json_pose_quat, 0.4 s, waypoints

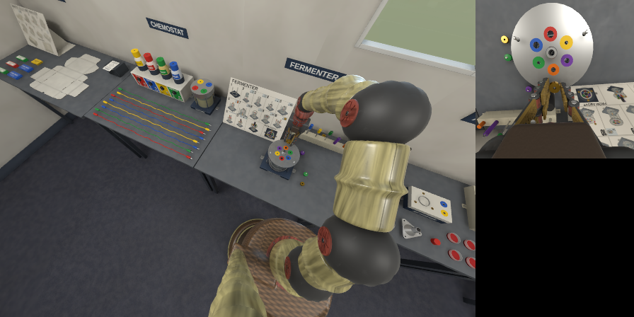R 593 149 957, -1 -1 -100, 7 100 -1, 24. Base. Camera 36 219 1722, 40 17 -90, 40 -92 0
{"arm": {"position": [0.593, 0.149, 0.957], "rotation": [0.007, -0.036, -0.999, 0.005], "gripper": 0.024}, "base": [0.000, 0.000, 0.000]}

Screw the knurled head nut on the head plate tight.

{"arm": {"rotation": [0.004, -0.445, -0.895, 0.009], "gripper": 0.019}}
